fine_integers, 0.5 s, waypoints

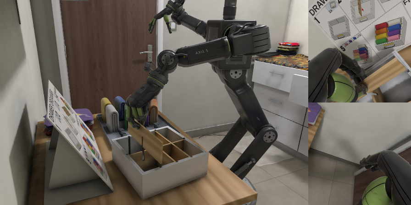R 363 -187 425, 0 0 -100, 100 0 0, 96, tips 15 -12 123, 21 106 124, 4 106 125, -13 107 122, -28 104 102. L 505 584 166, -3 4 -100, -90 -43 1, 1, tips 15 -38 124, 23 -54 125, 7 -54 125, -10 -42 56, -22 -41 51. Base. Camera 507 1311 488, -7 -94 -32, -100 7 0
36341,-18682,42496,-22213,-22206,38,9600,1495,-1204,12306,2111,10565,12424,395,10633,12532,-1254,10669,12163,-2815,10436,10223,50468,58370,16574,-26457,16633,709,115,1493,-3817,12413,2345,-5437,12504,683,-5426,12527,-980,-4188,5610,-2184,-4136,5073,0,0,0

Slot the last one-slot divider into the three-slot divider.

36353,-18694,42492,-22210,-22206,19,9600,1492,-1200,12307,2112,10562,12425,393,10631,12533,-1256,10666,12164,-2816,10434,10224,50614,58221,14980,-26499,16680,1237,45,1689,-5377,11841,2257,-4784,12305,540,-4753,12223,-990,-4206,5595,-2150,-4138,5063,0,2,2
